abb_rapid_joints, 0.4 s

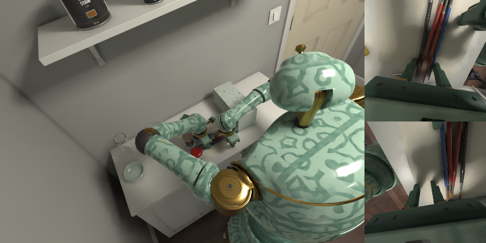R joints 74 10 -95 102 104 -115 45, 365 -8 14, -1 -12 -99, 100 -7 0, 28. L joints 102 25 -125 104 102 -58 0, 441 96 16, 0 -13 -99, -100 6 -1, 44. Torso joints 302. Base. Camera -72 360 936, 61 -20 -77, -52 -84 -19
T_ROB_R: MoveAbsJ [74.5,10.4,-94.7,102.0,103.7,-114.6,45.4], vmax, fine, tool0;
T_ROB_R: g_MoveTo 28.1;
T_ROB_L: MoveAbsJ [102.3,25.2,-125.1,103.7,102.0,-57.7,-0.2], vmax, fine, tool0;
T_ROB_L: g_MoveTo 44.0;
Set_torso [301.5];
Set_base [0.0,0.0,0.0];

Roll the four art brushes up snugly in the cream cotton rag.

T_ROB_R: MoveAbsJ [73.6,10.3,-95.0,101.2,102.8,-114.2,44.8], vmax, fine, tool0;
T_ROB_L: MoveAbsJ [102.2,25.1,-124.8,103.1,103.1,-58.0,-1.1], vmax, fine, tool0;
T_ROB_L: g_MoveTo 32.0;
Set_base [0.0,-0.1,0.0];
